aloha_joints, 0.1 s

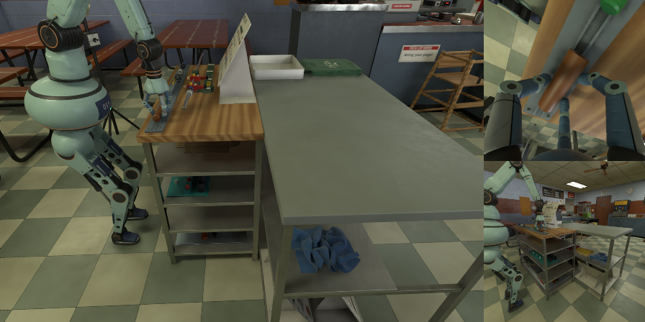R joints 20 29 124 7 20 -27, 359 -140 853, 0 0 -100, 100 1 0, 48, tips 0 -32 147, 28 16 147, -27 16 147. Torso joints 288. Base. Camera 664 -1225 1332, 3 83 -56, 100 -4 0
[0.352, 0.509, 2.161, 0.121, 0.358, -0.471, 0.34, 0.000, -0.032, 0.147, 0.028, 0.016, 0.147, -0.027, 0.016, 0.147, 0.288, 0.000, 0.000, 0.000]

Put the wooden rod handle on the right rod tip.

[0.352, 0.509, 2.161, 0.122, 0.357, -0.471, 0.30, 0.000, -0.033, 0.147, 0.024, 0.014, 0.147, -0.022, 0.013, 0.147, 0.288, 0.000, 0.000, 0.000]
